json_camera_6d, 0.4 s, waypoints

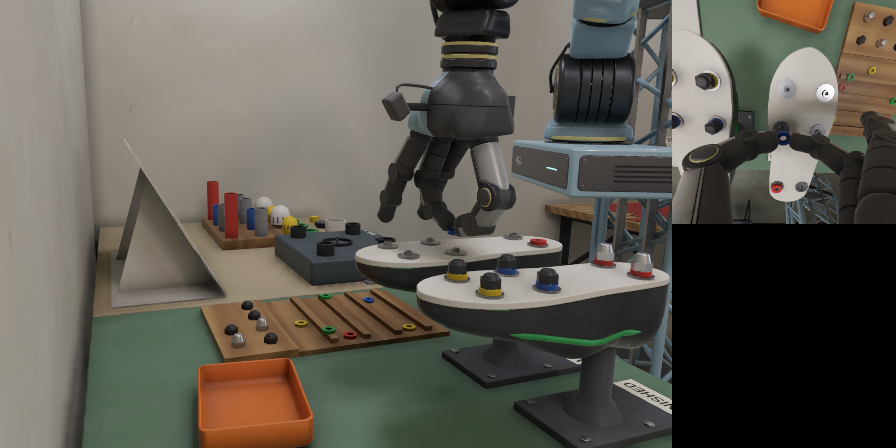R 136 6 659, -3 97 23, -42 -22 88, 11, tips 0 -19 158, 30 106 171, 0 16 160, -30 106 171. Camera 316, 1 -98 -18
{"arm": {"position": [0.136, 0.006, 0.659], "rotation": [-0.908, 0.065, -0.413, -0.417, -0.221, 0.882], "gripper": 0.011, "thumb": [0.000, -0.019, 0.158], "index": [0.030, 0.106, 0.171], "middle": [0.000, 0.016, 0.160], "ring": [-0.030, 0.106, 0.171]}}

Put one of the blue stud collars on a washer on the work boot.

{"arm": {"position": [0.136, 0.021, 0.658], "rotation": [-0.908, 0.064, -0.413, -0.417, -0.221, 0.882], "gripper": 0.000, "thumb": [0.000, -0.017, 0.157], "index": [0.030, 0.105, 0.171], "middle": [0.000, 0.011, 0.158], "ring": [-0.030, 0.105, 0.171]}}
